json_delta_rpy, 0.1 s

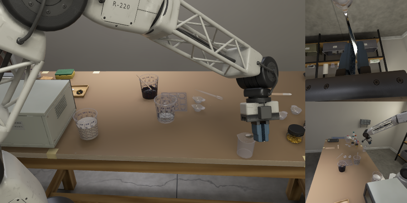R 609 -190 143, -28 -40 -87, 82 -57 0, 8. Camera -41 -513 681, 53 67 -52, 77 -64 -5

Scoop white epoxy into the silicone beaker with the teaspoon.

{"arm": {"position": {"x": 3.4, "y": 5.5, "z": 4.7}, "rotation": {"roll": -4.4, "pitch": 3.1, "yaw": -0.1}, "grip": 0.00}}
